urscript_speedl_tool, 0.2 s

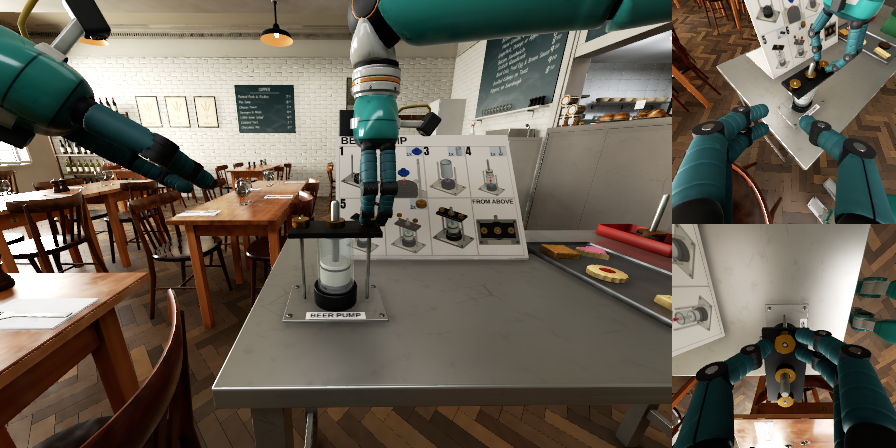R 50 87 342, 0 100 0, 5 0 -100, 25, tips 0 -21 145, 12 20 146, -12 20 146. L -155 28 263, 55 60 58, 73 -1 -68, 33, tips 0 26 145, 12 -25 146, -12 -24 146. Base. Head 0 17. Camera 1085, 0 30 95, 100 0 0

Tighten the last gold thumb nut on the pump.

speedl(in_tool([-0.005, 0.000, -0.010, 0.00, 0.00, -2.18]), a=5) # right
rq_move(201) # right
set_thumb([0.000, -0.002, 0.005]) # right
set_index([0.000, 0.000, 0.000]) # right
set_middle([0.000, 0.000, 0.000]) # right
speedl(in_tool([0.000, 0.000, 0.000, 0.00, 0.00, 0.00]), a=5) # left
rq_move(187) # left
set_thumb([0.000, 0.000, 0.000]) # left
set_index([0.000, 0.000, 0.000]) # left
set_middle([0.000, 0.000, 0.000]) # left
set_base([0.000, 0.000, 0.00])
set_head([0.00, 0.00])
